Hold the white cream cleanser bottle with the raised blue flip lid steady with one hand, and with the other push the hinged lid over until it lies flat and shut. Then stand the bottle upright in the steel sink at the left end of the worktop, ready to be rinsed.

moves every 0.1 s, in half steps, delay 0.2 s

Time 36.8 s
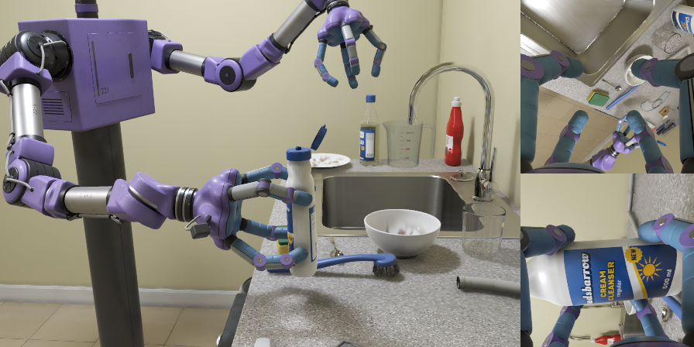C515 R516570455599509486503572570103t500436678i564496678m497559678r444505678 L560527582516589457598481496085t500552679i552500679m500448679r448500679

R514500606494482500500
R514500606494482500500i475515493r523481492
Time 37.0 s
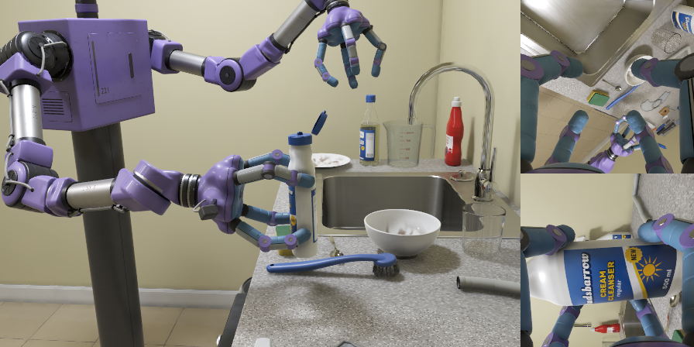C515 R518569466599509492499573568103t500436678i564496678m497560678r444504678 L560527582516589457598481496085t500552679i552500679m500448679r448500679

R514500606496480499500
R515498605496480499500i475516493m513474493r523480492
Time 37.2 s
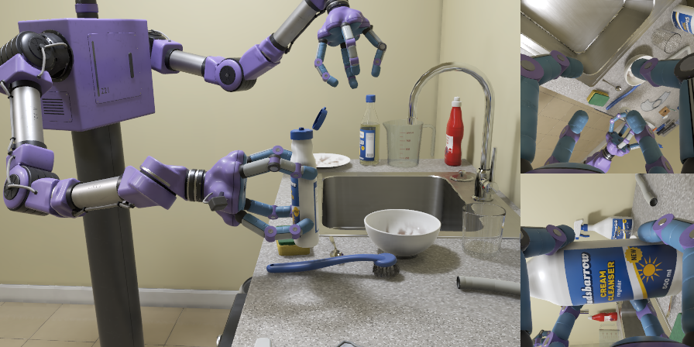C515 R519569477600509497495575566103t500436678i564496678m497560678r444504678 L560527582516589457598481496085t500552679i552500679m500448679r448500679

R518500605494480500500
R522500604494480500500i474517493m514474493
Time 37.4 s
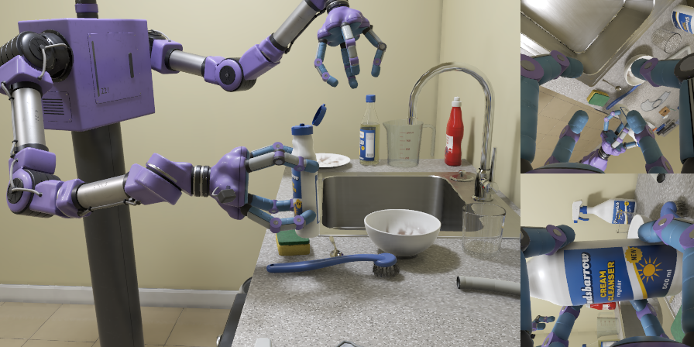C515 R521569491599509505490576564103t500436678i564497678m496560678r444504678 L560527582516589457598481496085t500552679i552500679m500448679r448500679

R526500602494482500500
R532502602494482500500i474518493m515473493
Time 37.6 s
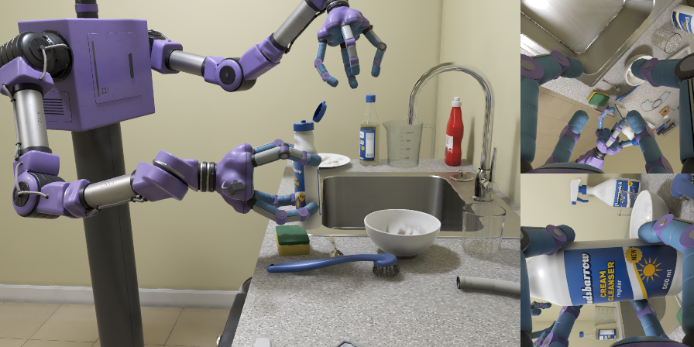C515 R523570502599509512486578561103t500436678i564497678m496560678r444504678 L560527582516589457598481496085t500552679i552500679m500448679r448500679

R538502600496482501500
R545502596496482501500
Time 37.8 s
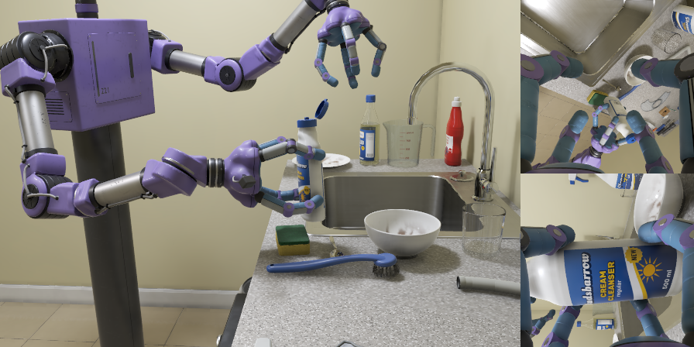C515 R526570510598509516483579559103t500436678i564497678m496560678r444504678 L560527582516589458598481496085t500552679i552500679m500448679r448500679

R551502593496482501500i474519492m516473492
R555502592496482499500
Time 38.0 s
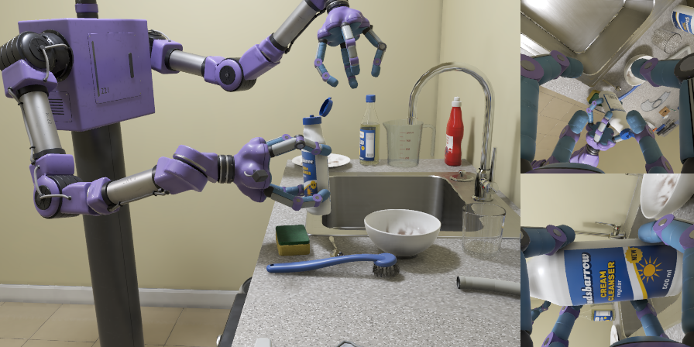C515 R532571523597510523478580556103t500437678i564497678m496560678r444504678 L560527582516589458598481496085t500552679i552500679m500448679r448500679

R559504587496484499500m517473492
R562504585496484501500
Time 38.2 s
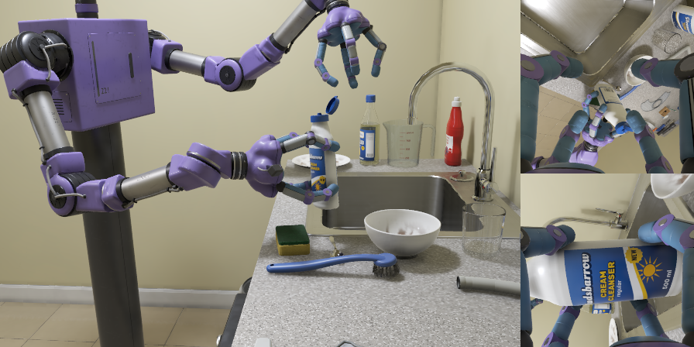C515 R536571531596510528476581554103t500437678i564497678m497560678r444504678 L560527582516589458598481496085t500552679i552500679m500448679r448500679

R565504585496484501500
R565504582496484501500m518473492
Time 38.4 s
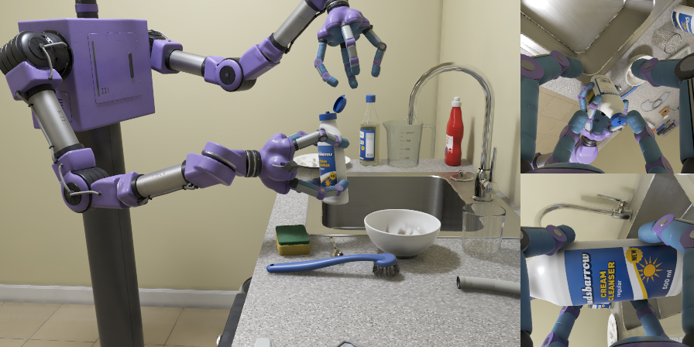C515 R543572540594511533473581551103t500437678i564497678m497560678r444504678 L560527582516589458598481496085t500552679i552500679m500448679r448500679

R562504579496486501500
R557502570496488501500
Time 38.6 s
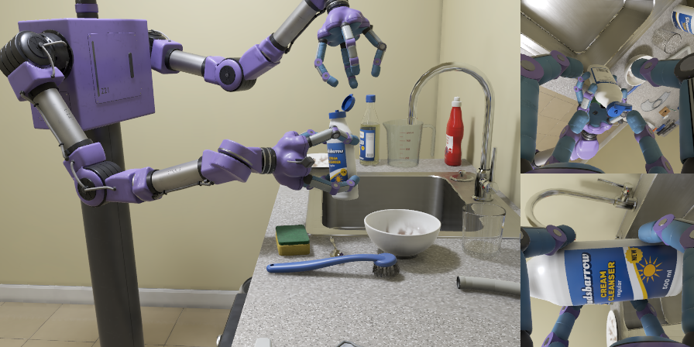C515 R550573549592512538470582548103t500437678i564497678m497560678r444504678 L560527582516589458598481496085t500552679i552500679m500448679r448500679

R544502555496490501500
R529500536
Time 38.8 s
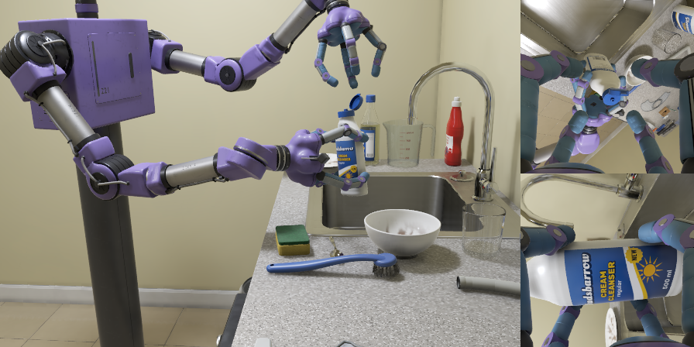C515 R556574557590512542467583545103t500437678i564497678m497560678r444504678 L560527582516589458598481496085t500552679i552500679m500448679r448500679

R514498517500498500500
hold
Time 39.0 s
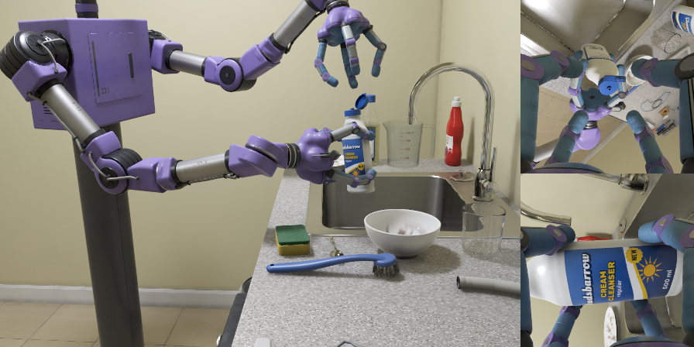C515 R560574562589513544466583544103t500437678i564497678m497560678r444504678 L560527582516589458598481496085t500552679i552500679m500448679r448500679

R499498499
hold
